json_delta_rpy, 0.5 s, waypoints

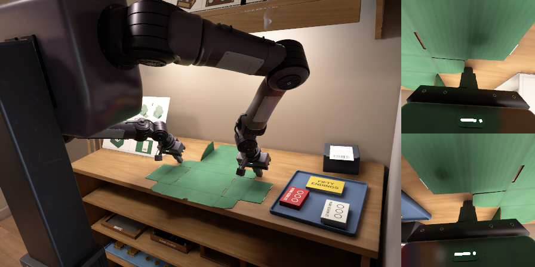R 547 -248 815, 50 -2 -87, 3 100 -1, 0. L 554 128 815, 50 -1 -87, 2 100 0, 0. Base. Camera -371 -579 1368, 79 50 -35, 49 -86 -12

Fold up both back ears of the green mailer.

{"right": {"position": {"x": 0.0, "y": 5.0, "z": -3.9}, "rotation": {"roll": 0.3, "pitch": 0.3, "yaw": 0.3}, "grip": 0.05}, "left": {"position": {"x": -0.6, "y": -17.4, "z": 32.0}, "rotation": {"roll": -0.3, "pitch": 0.2, "yaw": -0.3}}, "base": {"forward": 0.2, "left": -0.1, "turn_left": 0.0}}
